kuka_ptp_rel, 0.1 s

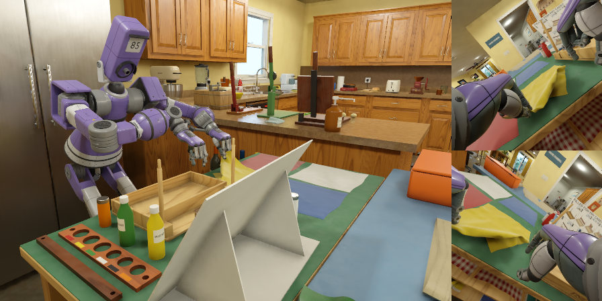R joints 108 12 -80 104 31 -96 83, 548 69 63, 14 1 -99, 99 0 14, 24, tips 15 19 124, 15 74 125, 7 44 75, -10 40 66. L joints 65 69 -40 127 29 -55 54, 545 243 50, 34 -4 -94, -93 12 -34, 0, tips 9 -41 125, 18 -48 124, 6 -45 63, -10 -43 55. Torso joints 319. Base. Camera 1345 -767 424, -60 76 -26, 79 62 1

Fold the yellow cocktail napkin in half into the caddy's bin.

R: PTP_REL {A1 -0.14, A2 0.26, A3 0.69, A4 0.37, A5 1.31, A6 -0.53, A7 -0.27}
R: GRIP(24.4)
L: PTP_REL {A1 -0.85, A2 -0.55, A3 -0.06, A4 0.87, A5 -2.12, A6 -2.06, A7 1.79}
